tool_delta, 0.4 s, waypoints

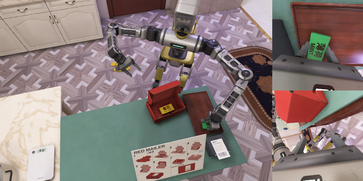R -38 963 732, 66 71 -25, -74 66 -9, 79. L 479 1163 397, 0 100 0, 6 0 100, 54. Base. Camera 1960, -3 86 51, 100 3 0

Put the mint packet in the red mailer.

R500500500 L501501460500500500492 B500500500
